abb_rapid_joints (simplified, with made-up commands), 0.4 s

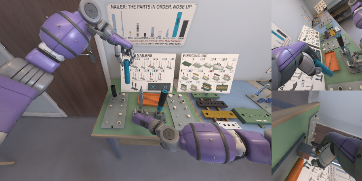R joints 90 37 -107 117 -33 -41 21, 488 41 855, 93 14 -34, -15 99 0, 16, tips 15 25 124, 15 68 125, 6 44 74, -10 40 66. L joints 108 37 -51 77 94 -85 -29, 593 137 1091, 2 -5 -100, -40 91 -5, 20, tips 15 -30 124, 24 -64 125, 6 -66 125, -10 -43 55. Torso joints 408. Base. Head 10 42. Camera 177 14 1295, 73 13 -67, 17 -99 0
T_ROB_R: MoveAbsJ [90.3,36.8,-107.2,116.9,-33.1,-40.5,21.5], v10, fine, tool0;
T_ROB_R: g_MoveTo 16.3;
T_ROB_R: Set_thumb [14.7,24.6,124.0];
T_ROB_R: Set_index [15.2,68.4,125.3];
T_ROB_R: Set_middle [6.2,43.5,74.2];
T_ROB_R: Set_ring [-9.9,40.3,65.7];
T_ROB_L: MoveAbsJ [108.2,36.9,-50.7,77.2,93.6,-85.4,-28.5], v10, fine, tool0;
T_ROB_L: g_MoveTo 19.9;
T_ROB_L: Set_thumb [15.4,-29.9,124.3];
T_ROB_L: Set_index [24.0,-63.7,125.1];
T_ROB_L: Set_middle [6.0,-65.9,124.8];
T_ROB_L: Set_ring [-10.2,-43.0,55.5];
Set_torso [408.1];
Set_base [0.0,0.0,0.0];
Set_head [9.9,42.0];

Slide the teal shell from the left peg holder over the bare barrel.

T_ROB_R: g_MoveTo 16.4;
T_ROB_R: Set_thumb [14.8,24.6,123.9];
T_ROB_R: Set_index [15.0,68.3,125.3];
T_ROB_R: Set_middle [6.6,43.5,74.3];
T_ROB_L: MoveAbsJ [113.6,35.5,-50.0,90.4,95.2,-88.4,-11.1], v300, fine, tool0;
T_ROB_L: g_MoveTo 4.9;
T_ROB_L: Set_thumb [17.0,-44.8,120.0];
T_ROB_L: Set_index [23.0,-57.0,122.9];
T_ROB_L: Set_middle [5.9,-59.2,122.3];
T_ROB_L: Set_ring [-10.1,-42.6,55.6];
